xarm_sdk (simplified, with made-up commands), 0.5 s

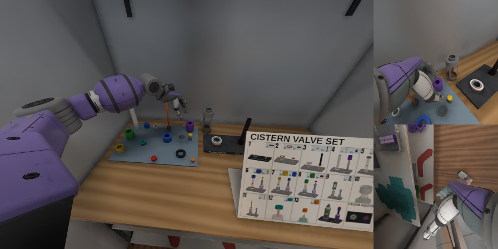R 140 -107 677, 11 99 -12, 17 -14 -97, 96, tips 15 -12 123, 21 106 124, 4 106 125, -13 107 122. L 582 371 999, 11 -39 -91, -96 -27 0, 42, tips 15 -18 124, 24 -75 125, 6 -76 125, -10 -40 66. Base. Head 35 37. Camera 154 50 1338, 65 45 -61, 57 -82 0
right.set_servo_cartesian([139.8, -107.3, 676.6, -97.3, -10.7, -4.9])
right.set_gripper_position(850)
right.move_thumb(15.0, -12.0, 123.1)
right.move_index(21.1, 105.7, 124.2)
right.move_middle(4.0, 106.4, 125.3)
right.move_ring(-12.5, 106.7, 121.6)
left.set_servo_cartesian([582.0, 371.4, 999.0, 179.9, -23.9, -74.0])
left.set_gripper_position(374)
left.move_thumb(14.9, -18.1, 124.2)
left.move_index(24.0, -75.1, 125.5)
left.move_middle(6.4, -75.6, 125.3)
left.move_ring(-9.9, -40.2, 65.9)
base.move(0.0, 0.0, 0.0)
head.move(34.9, 37.4)

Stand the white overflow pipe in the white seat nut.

right.set_servo_cartesian([140.1, -107.2, 676.6, -97.3, -10.7, -4.9])
right.move_thumb(14.9, -12.0, 123.1)
right.move_index(21.1, 105.6, 124.3)
right.move_middle(3.9, 106.3, 125.3)
right.move_ring(-12.6, 106.7, 121.6)
left.set_servo_cartesian([576.0, 390.3, 1071.3, 179.9, -21.7, -69.6])
left.set_gripper_position(256)
left.move_thumb(15.4, -23.6, 123.7)
left.move_index(23.5, -71.1, 125.0)
left.move_middle(6.3, -70.9, 124.9)
left.move_ring(-9.9, -40.3, 65.7)
base.move(-0.1, 0.2, 0.0)
